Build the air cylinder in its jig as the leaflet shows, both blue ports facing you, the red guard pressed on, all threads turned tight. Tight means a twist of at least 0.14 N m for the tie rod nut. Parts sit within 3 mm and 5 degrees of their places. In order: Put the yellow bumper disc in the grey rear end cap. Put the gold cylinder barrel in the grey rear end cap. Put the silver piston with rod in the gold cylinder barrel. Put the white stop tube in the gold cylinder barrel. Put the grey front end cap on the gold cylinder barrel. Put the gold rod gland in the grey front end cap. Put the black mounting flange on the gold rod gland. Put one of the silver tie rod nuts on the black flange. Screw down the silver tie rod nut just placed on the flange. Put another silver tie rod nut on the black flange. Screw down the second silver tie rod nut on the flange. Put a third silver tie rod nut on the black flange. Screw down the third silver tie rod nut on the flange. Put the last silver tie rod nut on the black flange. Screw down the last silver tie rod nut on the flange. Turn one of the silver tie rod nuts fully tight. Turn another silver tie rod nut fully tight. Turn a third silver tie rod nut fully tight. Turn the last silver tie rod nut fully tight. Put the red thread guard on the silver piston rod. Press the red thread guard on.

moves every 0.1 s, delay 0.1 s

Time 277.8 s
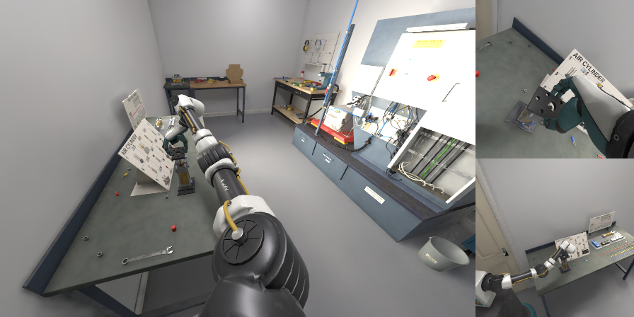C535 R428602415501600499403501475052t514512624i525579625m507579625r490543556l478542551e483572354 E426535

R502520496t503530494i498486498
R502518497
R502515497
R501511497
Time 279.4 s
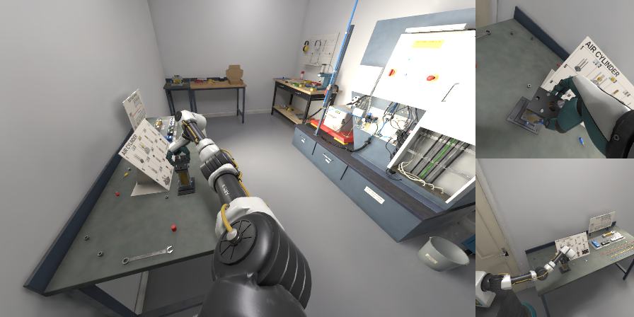C535 R428616416500600500403500475052t515512624i524579625m506579625r490543556l478542551e484576354 E426535

R501502497
R501500497
R502499498498500499500
R502499498497500499500
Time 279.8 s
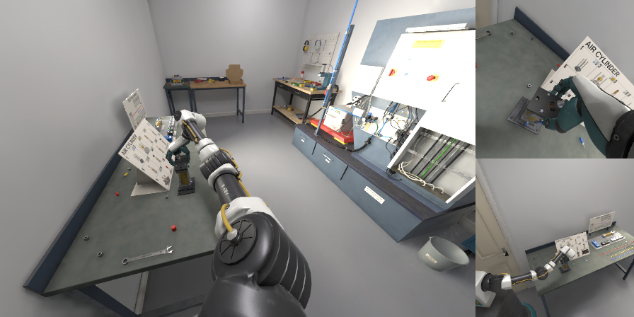C535 R428616415500600498403500474052t516512624i524579625m506579625r490543556l478542551e483575353 E426535

R502499499496501499500
R502498499496501498500e475465498
R501498496e476466498
Re488480500
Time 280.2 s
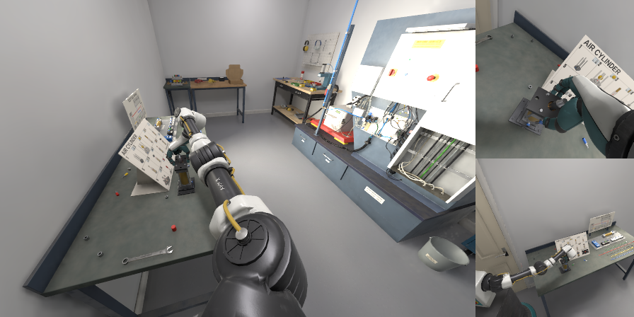C535 R428616416502600494403500475052t516512624i524579626m506579625r490543556l478542551e477568353 E426535

R502498495500500500500
hold
Rt501530494m499485497
hold
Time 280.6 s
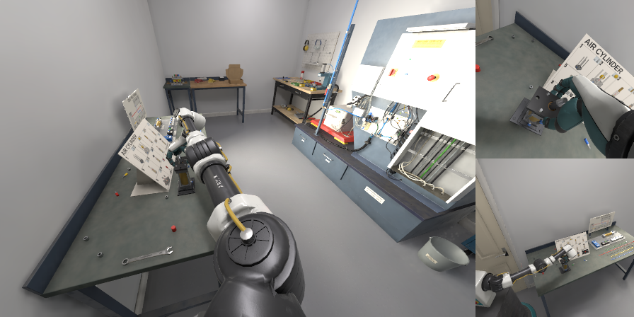C535 R428617415502600493403500474052t516512624i524579626m506579625r490543556l478542551e475564352 E426535

hold
hold
hold
R502498495
R502500495e498497500
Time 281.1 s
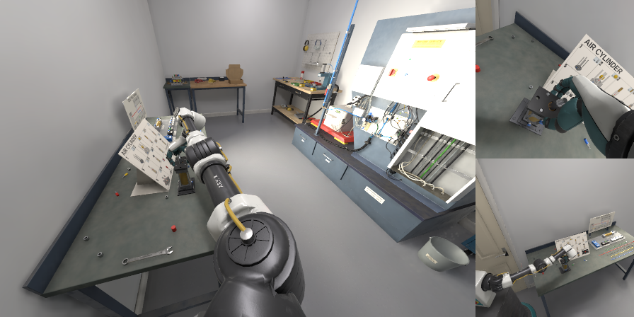C535 R428617415502600493403500475052t516512624i524579626m505579626r490543556l478542551e475564352 E426535

R502501494e498499500
R502501494
R502501494
R502501494e502509500
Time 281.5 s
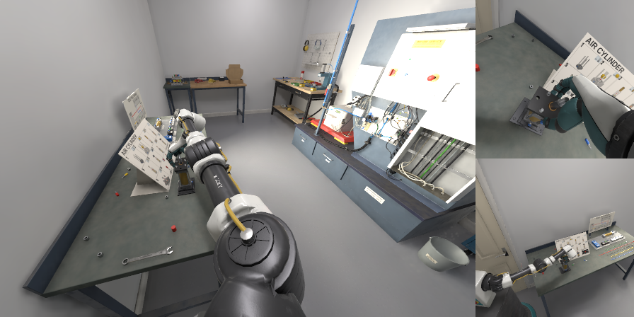C535 R428618415502600493403500475052t516512624i524579626m505579626r490543556l478542551e474564352 E426535

R502500493500499500500e504509500
hold
hold
hold
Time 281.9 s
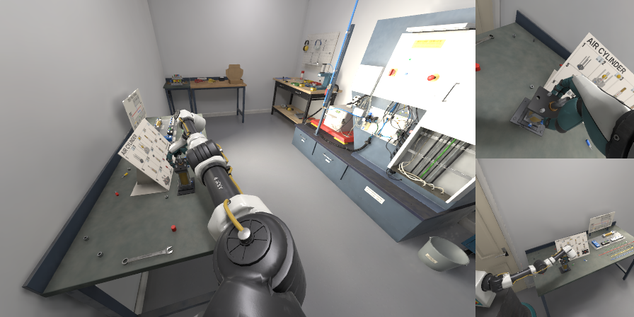C535 R428619415502600493403500474052t515512624i524579625m505579626r490543556l478542551e475566352 E426535

R502497495
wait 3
Rt501518498i499491499m500491498
Rt500503500i500498500m500498500
Rt500498500i500502500m500502500
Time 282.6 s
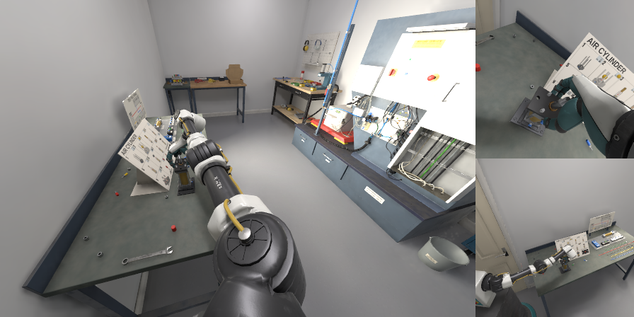C535 R428619415502600493403500474053t515511624i524579626m505579626r490543556l478542551e475566352 E426535

R502498496t500497500i500504500m500504500
Rt500494500i500508500m500508500r500499501l500499501
Rt500493500i500508500m500508500r500500503
Rt500497500i500505500m501505500r500499504l500499504
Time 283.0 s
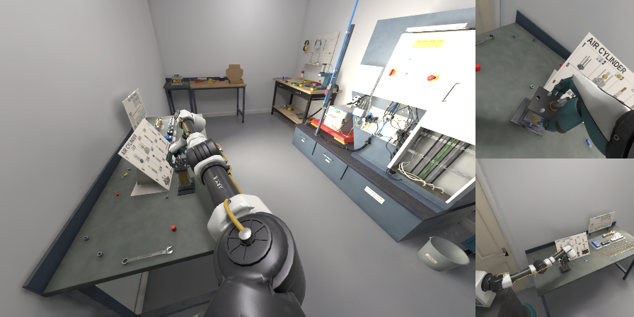C535 R428619415502600493403500474064t515506625i524585626m506585626r490543557l478541551e475565352 E426535

Ri500501500r500497505
Rt500502500r500498506l501499506
hold
Rr500501503l501499504
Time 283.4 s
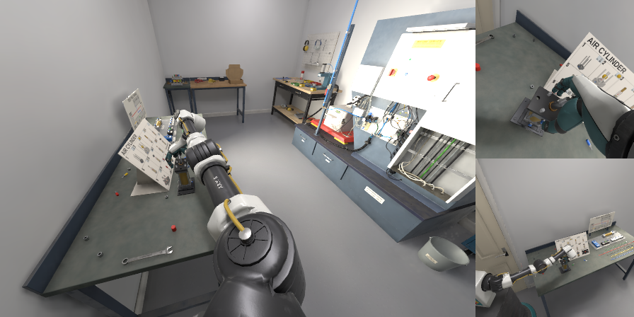C535 R428619415502600493403500474069t515505624i524588626m506588626r490540562l478540555e475565352 E426535

Rr500500502
hold
hold
hold
R503493499503501501500e516521502
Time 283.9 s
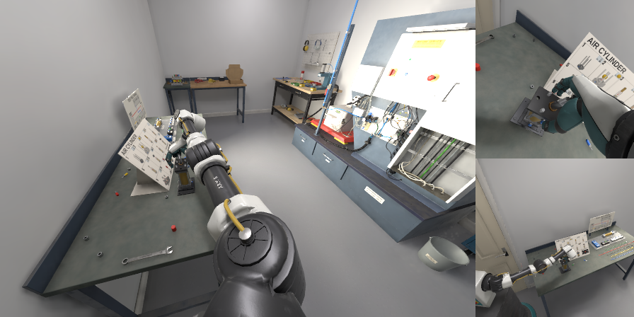C535 R428619415502600493403500474068t515505625i524588626m506588626r490540566l479539559e475565352 E426535

R503487496504501501500
R503476492504500501500
R502464492503499501500
R501456495
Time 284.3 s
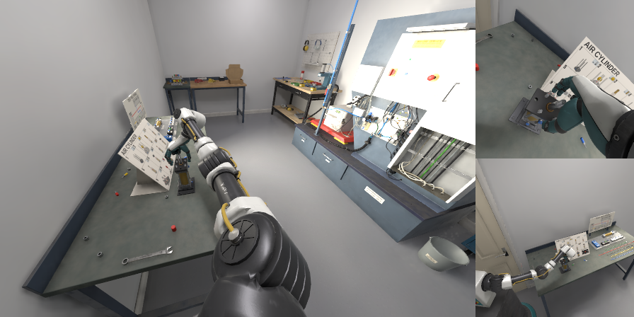C535 R428611414501600498403501474068t515505625i524588626m506588626r490540566l479539559e484575354 E426535

R500457496502500501500
R500466497
R502478498
R502488498
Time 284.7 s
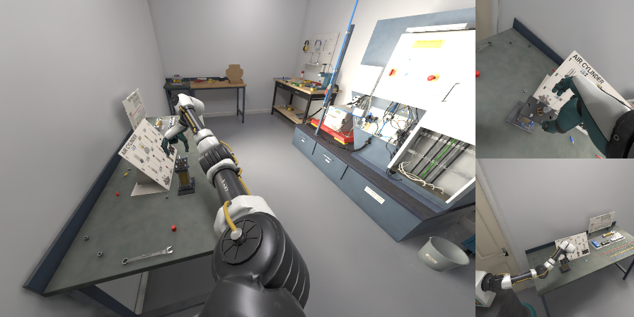C535 R428598415501600500403501474068t515505625i524588626m506588626r490540566l479539559e484571355 E426535

hold
hold
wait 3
R500499497
hold
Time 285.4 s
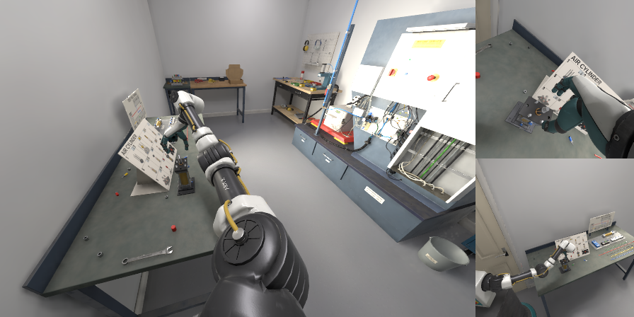C535 R428597415501600500403500474068t515505625i524588626m506588626r490540566l479539559e483570354 E426535

hold
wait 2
Rt500498500i499503500m499494498
Rt500493500i497509500m498477490
Rt500487499i494514499m499463472
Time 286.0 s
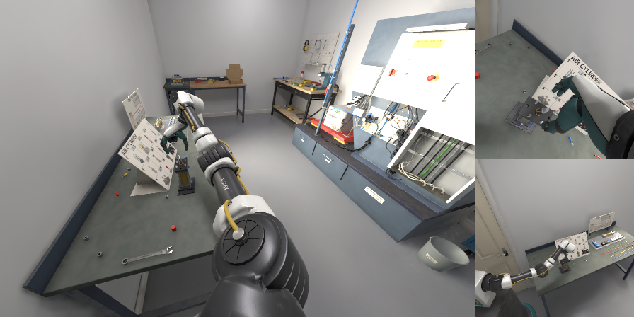C535 R428597415501600500403500474067t515503625i523592626m505580623r490540566l479539559e482570354 E426535

Rt500485499i493514498m500464460
Rt500489498m501479461
Rt500494499m501492480
Rm501498493
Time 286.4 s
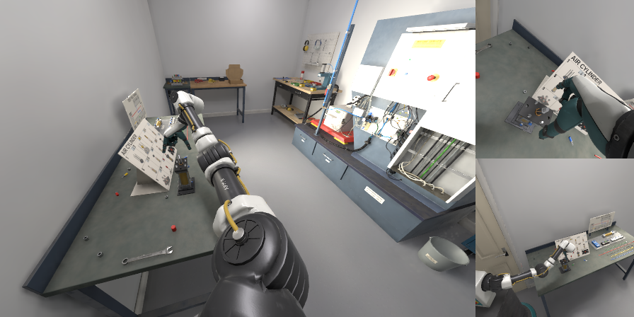C535 R428597414501600500403500474071t515488623i516606624m506544578r490540566l479539559e482570354 E426535

Rm500500496
Rt500511502i499495502m500500496
R499500493t500512502i499489502
R495504487t500513501i500489501
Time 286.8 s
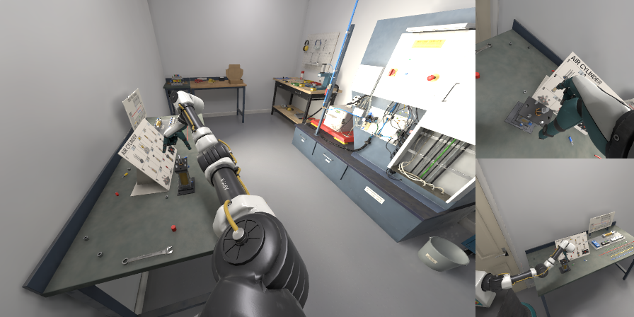C535 R428597414501600500403501474061t515496625i515600625m506544575r490540566l479539559e483570354 E426535

R488510476t500511500i500488500
R483514467501499500500t500509500i500490500
R477519458t500510500i500488500
R474522454500499501500t500511500i500488500
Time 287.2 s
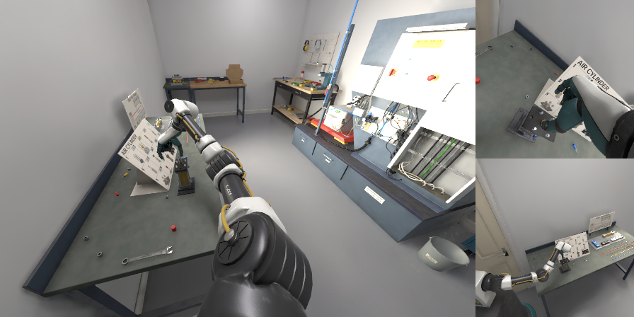C535 R422602405501600501404501474044t515507625i515587626m506543574r490540566l479539559e489577354 E426535

R473523453499499501500t500510500i500489500
R473523453t500509500i500488500
R473523453499499500500t500508500i500489500
R473523454500498500500t500509500i500494500
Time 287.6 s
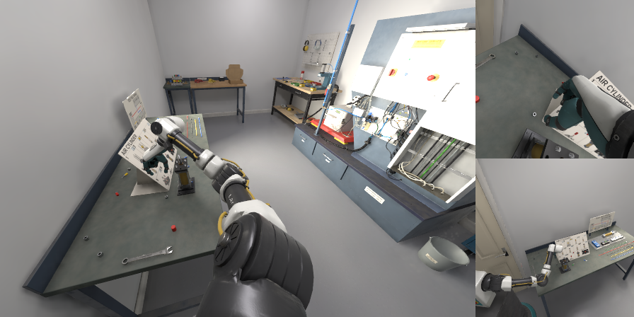C535 R410613385501600500404501472022t515520625i515571626m506543574r490540566l479539559e493591350 E426535

R473523454t500501499i500497499
R473523454t501506498i501492498m500500498r500500499l500500499
R473522454500499500500t500502500i500498500m500501500r500500501l500500501
R473523453t500506499i500495499m500500499r500500499l500500499
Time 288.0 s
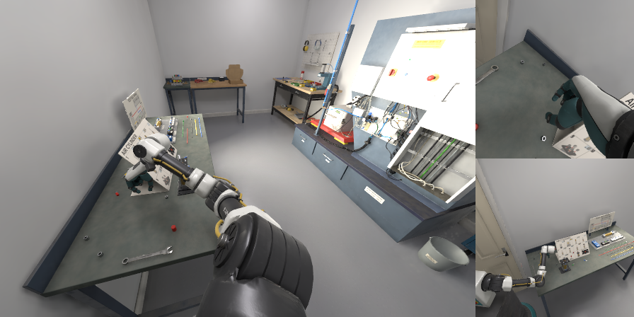C535 R399623367501600500404501471013t515526624i516564624m506543573r490540565l479539559e486603340 E426535

R473523454500499500500t500509499i500494499m500500497r500500497l501501498
R474523454500499500500t500499500i500502500m500500501r499500500l500500501
R474522454t500497501r500500501l500500501
R474522454500499500500i499506501m500500502r500500502
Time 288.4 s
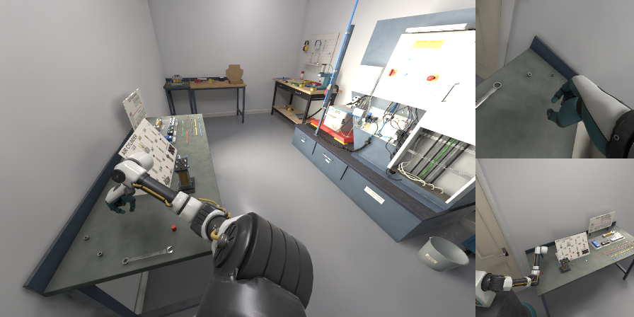C535 R388633349501600500405501469011t515528624i516565625m506544573r490540565l479539559e475614325 E426535

R473522455i499502501m500500501
R473522455500499501500
R475521458500499501500
R479519462
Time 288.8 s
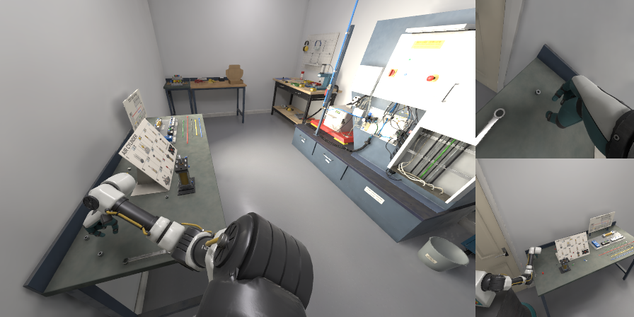C535 R379641334501600500405500468014t515526624i515567626m506543574r490540566l478539559e468618312 E426535

R484513472501499500500
R490507481
R495502491
hold
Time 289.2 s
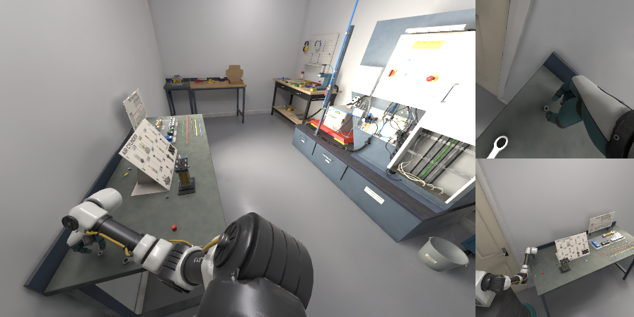C535 R373646325501600500406501467014t515526624i515567626m506543574r490540566l478539559e462620301 E426535

hold
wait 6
R501498500
hold
R501498500
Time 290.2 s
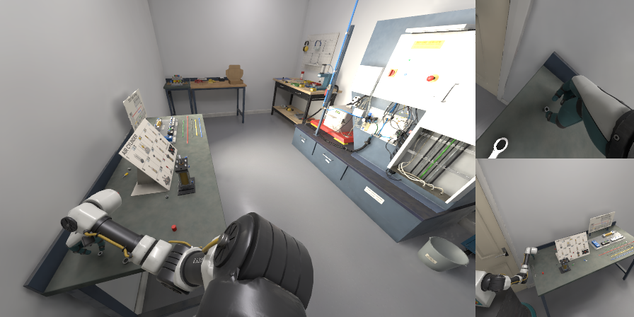C535 R373647325501600500405501467014t515526624i515567626m506543574r490540566l478539559e462620300 E426535

hold
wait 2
R500502500
R500507500500499500500
R500514501
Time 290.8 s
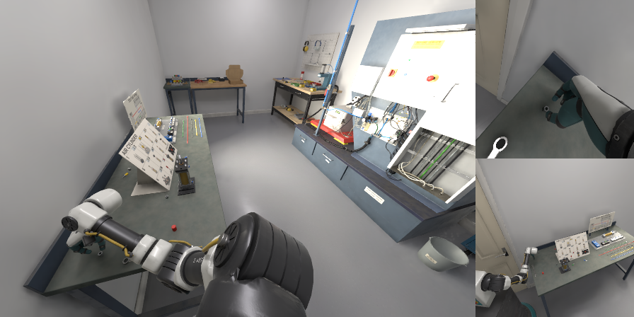C535 R373647325501600500405501467014t515526624i515567626m506543574r490540566l478539559e462620301 E426535

R500518501500499501500
R501516500
R501511499
hold
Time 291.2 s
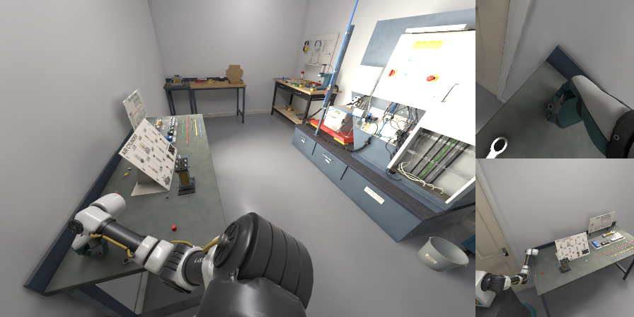C535 R372654325500600500406500466014t515526624i515567626m506543574r490540566l478539559e464621300 E426535

hold
hold
Rt500506500i501494500
hold
Rt500506500i501494500
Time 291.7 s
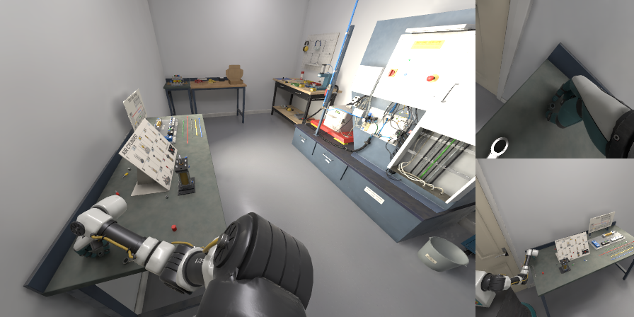C535 R372655325500600500406500466010t515529625i515564626m506543574r490540566l478539559e464621300 E426535

Rt500505500i500494500
Rt500504500i500494500
Rt499504500i500494500
Rt500503499i501496499
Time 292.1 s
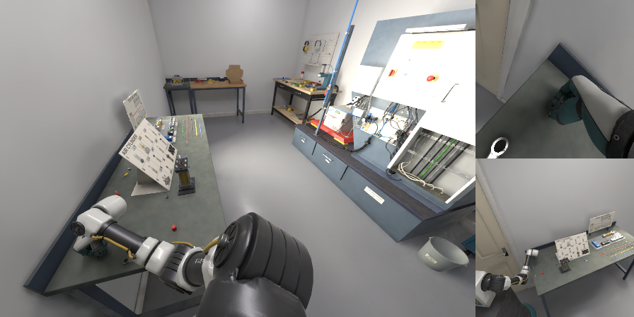C535 R372655325500600500406500466003t515533625i516559626m506543574r490540566l478539559e464621300 E426535

Rt501508497i502492497m500500498r500500498l500500499
Rt501512496i502488495m500500497r500500497l501500497
Rm500500497
Rt501513496i501488496m500500497r500500497l501501497
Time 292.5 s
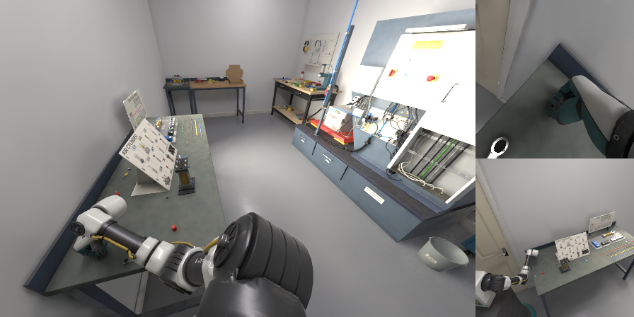C535 R372655325500600500406500466001t515534624i516557626m506544572r490540564l479539557e464621300 E426535

Rt502513496m500500497r500500497l501501498
Rm500500497l500500498
Ri502488496m500500497r500500497l500500498
hold
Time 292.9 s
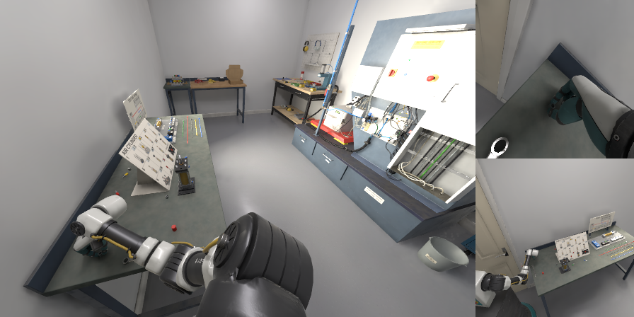C535 R372655325500600500406500466001t515534624i516557626m506544569r490540561l479540555e464621300 E426535

Rm500500497r500501497l500501498
R501495499
R501489499m500500497l500501498
R503480504500502500500m500500497r500501498
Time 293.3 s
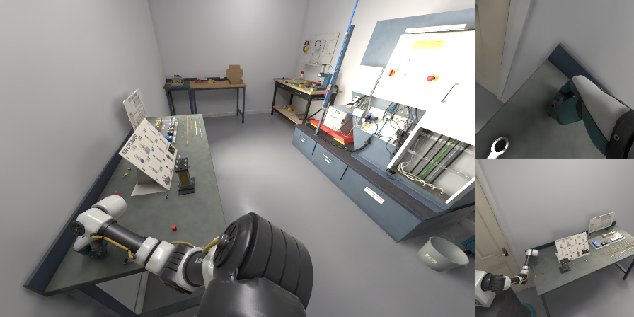C535 R373654325500600500406500466001t515534624i516557626m506544565r490541558l479541552e464621301 E426535

R507470512500506501500
R512468522500511501500
R518473531500516501500m500501499r499502499l500501500
R521480536500518501500
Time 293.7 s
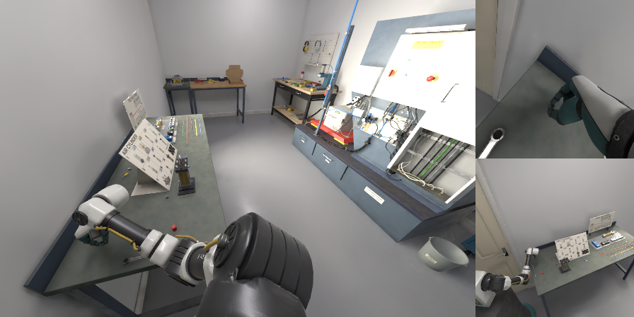C535 R377643334499600500402499479001t515534624i516557626m507544563r490542556l478541551e467620307 E426535

R522482537501519501500
R523482537501520501500
R523481536501520501500
R524481535501520501500
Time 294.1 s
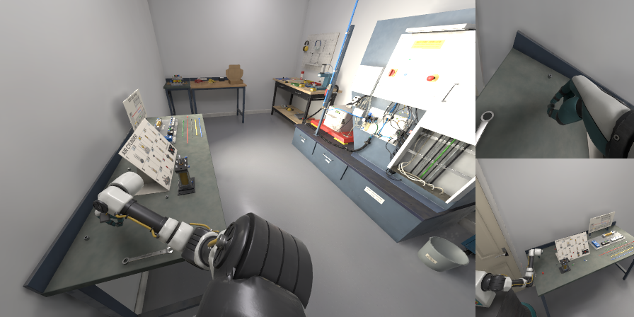C535 R385637349498600501400497506002t515534624i516557626m507545563r490543556l478542551e476620316 E426535

R524481535501520501500
R525481534501520501500
R526480533501519501500
R527480532501519500500
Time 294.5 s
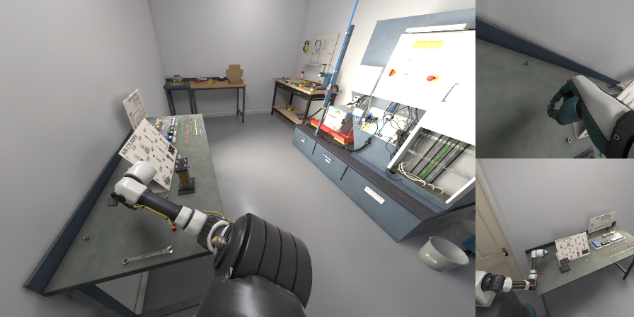C535 R394631361497600503405496530002t515534624i516557626m507545563r490543556l478542551e483618323 E426535

R527480531501520500500
R528480530502520500500
R529479529502520500500
R530478529501520500500
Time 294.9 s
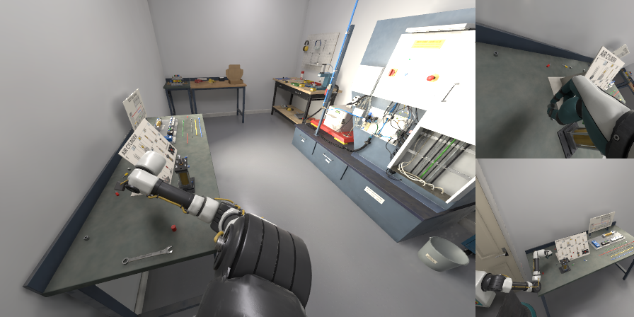C535 R405623374497600505416495554002t515534624i516557626m507545563r490543556l478542551e492613333 E426535

R530478527501520500500
R532479526501520499500
R532478524501519499500
R531479524501519499500
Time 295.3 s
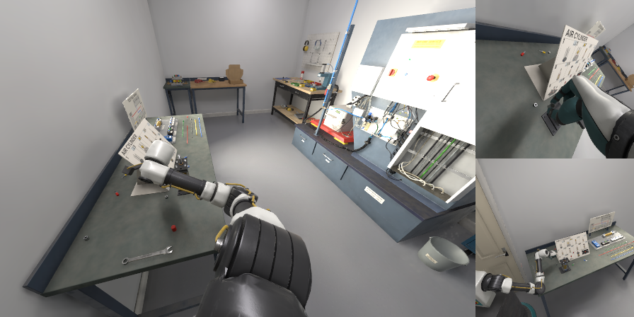C535 R418615386500600507437494577002t515534624i516557626m507545563r490543556l478542551e505601345 E426535

R530480523501520499500
R527483523500520500500
R525485523500520500500
R522488523499520500500
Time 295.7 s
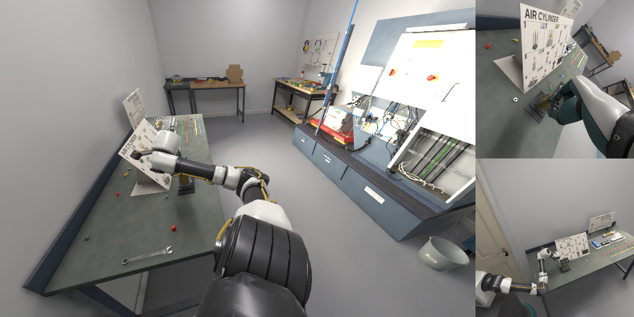C535 R430608396502600507460494591002t515534624i516557626m507545563r490543556l478542551e513588352 E426535

R518490522499520500500
R514494522499519501500
R510498521499519501500
R505502521498519501500
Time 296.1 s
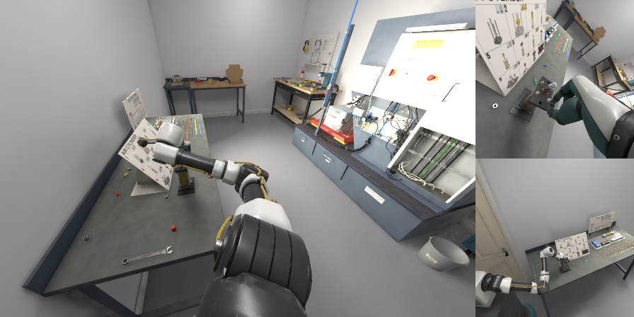C535 R436606405502600505486496599002t515534624i516557626m507545563r490543556l478542551e509590351 E426535

R500506518498518502500
R497508514498515502500
R496507509499511502500
R497504504500506501500
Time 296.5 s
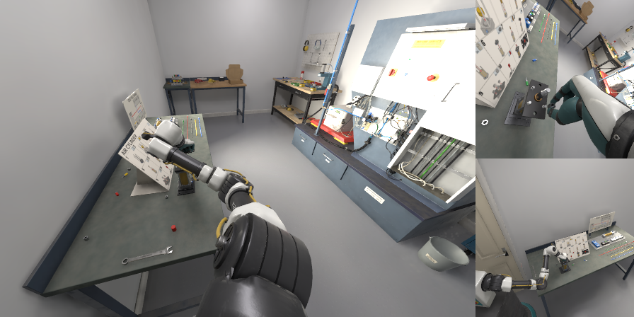C535 R435609412500600501507499600002t515535624i516557626m507545563r490543556l478542551e496596347 E426535

hold
hold
hold
hold
hold
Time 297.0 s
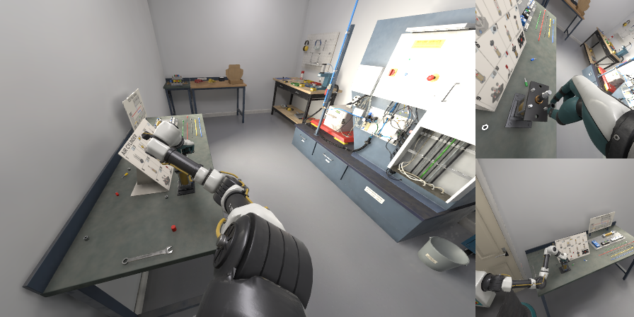C535 R435610412500600501509499600002t515535624i516557626m507545563r490543556l478542551e494597346 E426535

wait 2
R500500498
R500502498501501500500
R500504498
R501505498501501499500
R501506498
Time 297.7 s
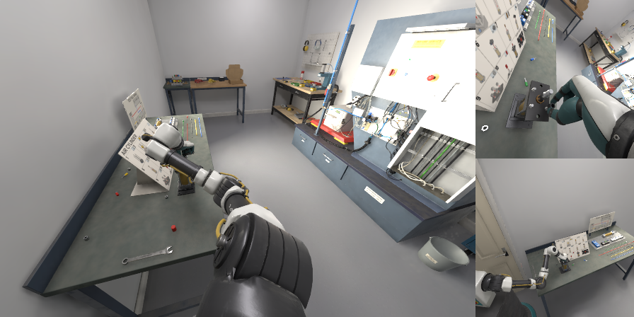C535 R435611412500600502510498599002t515535624i516557626m507545563r490543556l478542551e494598346 E426535

R500505498
R500503499
R500502499
hold
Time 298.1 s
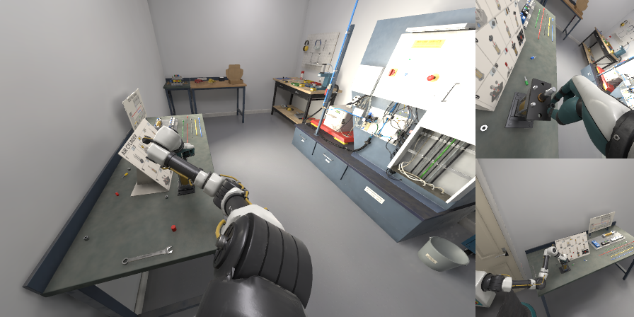C535 R435614412501600503510497599002t515534624i516557626m507545563r490543556l478542551e494599345 E426535

Rt503512497
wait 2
Rt500506498i501494498m500500501r500500501l500500501
Rt499496500i500504500m500500502r500499502
Rt498495500i501505500m500500503r500499502l500499502
Rt495497500i505503500r500499502l501499502
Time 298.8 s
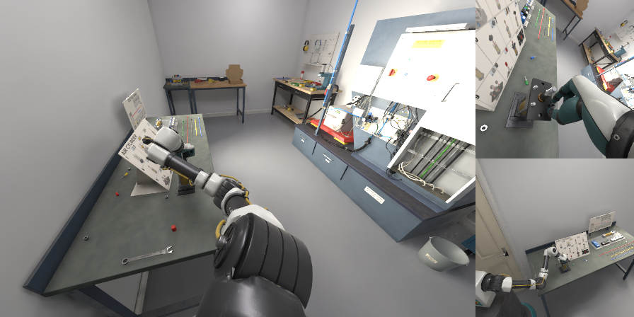C535 R435614412501600503510497599004t515533624i516559626m507545564r490543557l478542552e494599345 E426535

Rt491501500i508499500m500499502r500500502l501499502
Rt490505500i510495500m500499502
Rt493506500i506494500r500500501l500500501
Rt500508499i501492499m500500502r500500501l500500501
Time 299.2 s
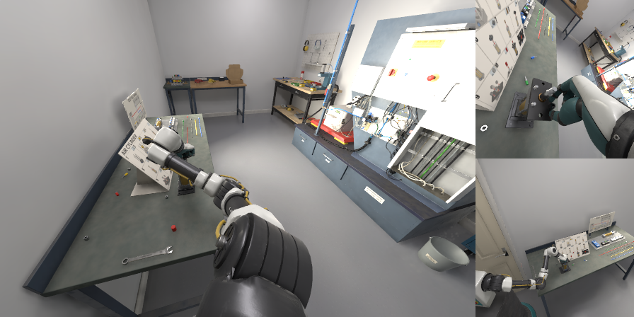C535 R435614412501600503510497599003t505533625i526558626m507544567r490542559l478541554e494599345 E426535

Rt507511498i496489497r500500501
Rt510512498i494488496r500500501
Rt511507499i496492497l501500501
hold
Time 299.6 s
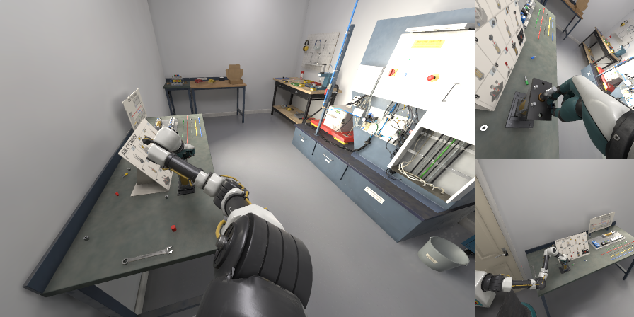C535 R435614412501600503510497599000t506539624i524553626m507544568r490542560l478541555e494599345 E426535

Rt510508498i497492497m500500501r500500501
Rt510509497
Rt510510497i496491496
Rt510511496
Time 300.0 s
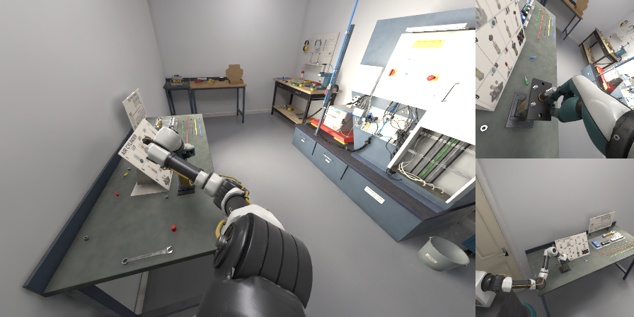C535 R435614412501600503510497599000t509536625i522555626m507544569r490542561l479541556e494599345 E426535

Ri497489495
Rt509513496
hold
Rt503499500i499501500
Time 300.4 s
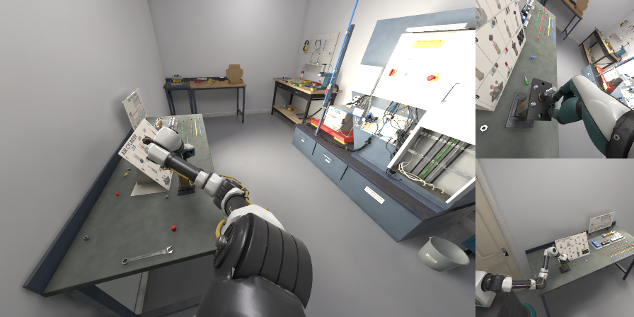C535 R435614412501600503510497599001t513535625i516557626m507544569r490542561l479541556e494599345 E426535

Rt502496499i500504500
Rt501496499i500504500
Rt497497500i503503500
R501499499t492500500i507500500
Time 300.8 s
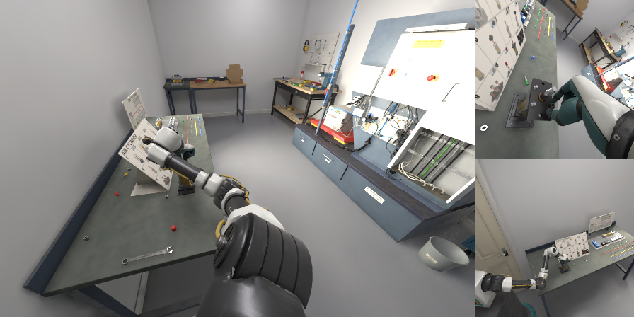C535 R435614412501600503510497599006t516532624i516560626m507544569r490542561l479541556e494599345 E426535

Rt488504500i510497500
Rt490506500i509495500
Rt496507500i503493499
Rt504510499i497490498
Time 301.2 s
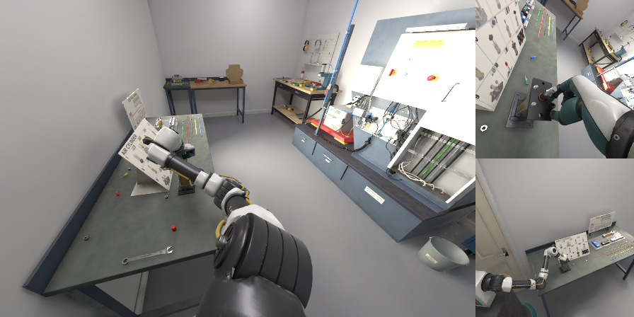C535 R435615412501600503510497599002t504534625i527558626m507544569r490542561l479541556e495599345 E426535

Rt509512498i494487496
Rt512508499i496491498
Ri497493498
Ri497492497
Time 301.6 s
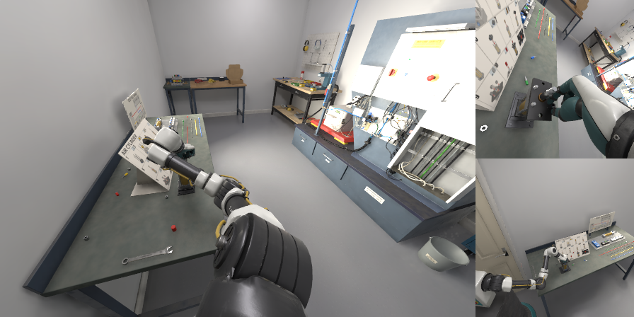C535 R435615412501600503510497599000t506539624i524553626m507544569r490542561l479541556e495599345 E426535

Rt510509497
Ri497490495
Rt510511496i497490495
R500498498i497489495
